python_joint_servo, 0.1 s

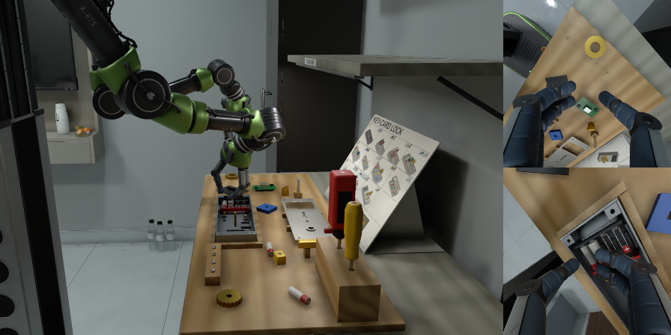R joints -29 26 54 46 -109 62, 431 90 72, -23 11 -97, 85 -47 -26, 21, tips 0 -19 145, 12 18 146, -12 18 146. L joints 16 -4 113 -13 -71 -161, 473 358 166, -1 0 -100, 82 57 -1, 31, tips 0 25 146, 12 -23 147, -12 -23 147. Torso joints 802. Base. Camera 438 -1057 465, 5 96 -27, 100 -6 0
right.servo_j([-0.502, 0.446, 0.937, 0.809, -1.909, 1.075])
right.gripper.move(0.021)
right.move_thumb(0.000, -0.019, 0.145)
right.move_index(0.012, 0.018, 0.146)
right.move_middle(-0.012, 0.018, 0.146)
left.servo_j([0.280, -0.071, 1.967, -0.222, -1.240, -2.815])
left.gripper.move(0.031)
left.move_thumb(0.000, 0.025, 0.146)
left.move_index(0.012, -0.023, 0.147)
left.move_middle(-0.012, -0.023, 0.147)
torso.move(0.802)
base.move(0.000, 0.000, 0.000)

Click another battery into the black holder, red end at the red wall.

right.servo_j([-0.501, 0.469, 0.889, 0.799, -1.938, 1.005])
right.gripper.move(0.016)
right.move_thumb(0.000, -0.019, 0.146)
right.move_index(0.012, 0.018, 0.147)
right.move_middle(-0.012, 0.017, 0.146)
left.move_index(0.012, -0.024, 0.147)
